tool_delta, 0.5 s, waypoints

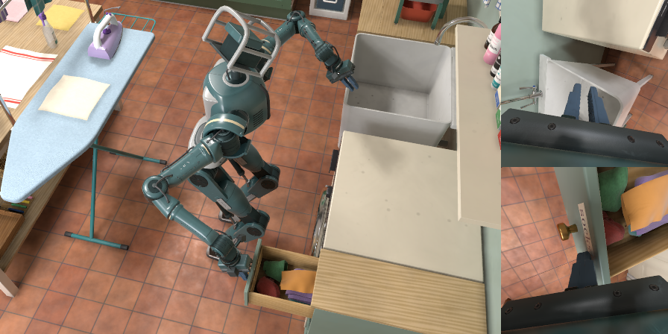R -11 1657 783, 37 92 -10, 90 -38 -20, 0. L 443 1428 1542, 67 72 -19, -69 70 19, 14. Base. Camera 2458, 0 79 61, 100 0 0

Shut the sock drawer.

R500555526488500501500 L500500501500500500500 B500500500
